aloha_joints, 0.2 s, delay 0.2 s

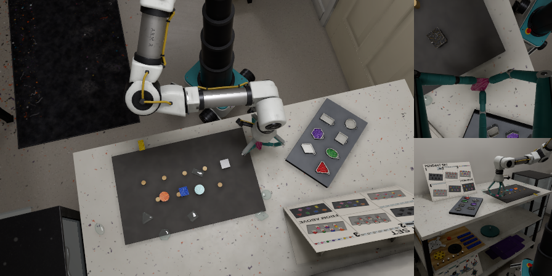R joints 20 48 -51 112 45 -86 -37, 428 -268 24, -1 0 -100, 6 100 0, 29, tips 0 -21 166, 19 10 166, -18 10 167. Torso joints 531. Base. Camera 544 -661 1242, -21 22 -95, 74 67 -1
[0.347, 0.846, -0.898, 1.949, 0.787, -1.493, -0.646, 0.17, 0.000, -0.021, 0.166, 0.019, 0.010, 0.166, -0.018, 0.010, 0.167, 0.531, 0.000, 0.000, 0.000]

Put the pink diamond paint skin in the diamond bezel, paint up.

[0.552, 0.674, -1.015, 1.751, 0.811, -1.518, -0.983, 0.08, 0.000, -0.016, 0.163, 0.012, 0.006, 0.163, -0.011, 0.006, 0.163, 0.531, 0.000, 0.000, 0.000]
